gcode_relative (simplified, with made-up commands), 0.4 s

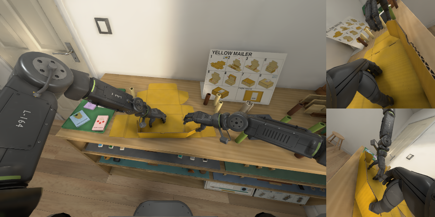R 457 -136 79, 17 33 -93, 42 83 37, 56, tips 12 5 104, 18 73 106, 3 73 105, -10 74 102, -23 75 92. L 517 28 15, 0 -1 -100, -42 91 -1, 63, tips 12 0 104, 18 -74 106, 2 -77 106, -10 -74 102, -23 -74 92. Base. Head 0 49. Camera 132 -1 582, 66 0 -75, 0 -100 0

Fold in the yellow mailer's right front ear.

T1 G91 G1 X14.2 Y19.2 Z3.8 A0.1 B0.0 C8.3 S52.8
T1 M100 (thumb) 0.3 1.0 0.8
T2 G91 G1 X-5.2 Y-0.4 Z-7.9 A0.4 B-0.2 C-0.3 S55.2
T2 M100 (middle) 0.8 3.4 -0.3
